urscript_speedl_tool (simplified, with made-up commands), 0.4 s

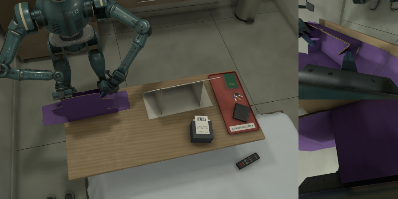R -441 1432 746, 22 53 -82, 96 0 27, 2. L -239 1434 853, -54 82 -18, 79 57 22, 0. Base. Camera 2283, 3 86 50, 100 -4 0

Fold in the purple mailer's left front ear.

right: speedl(in_tool([0.000, 0.000, 0.000, 0.00, 0.00, 0.00]), a=5)
right: rq_move(255)
left: speedl(in_tool([0.067, -0.053, 0.043, -0.07, 0.04, -0.01]), a=5)
left: rq_move(255)
set_base([0.000, 0.000, 0.000])
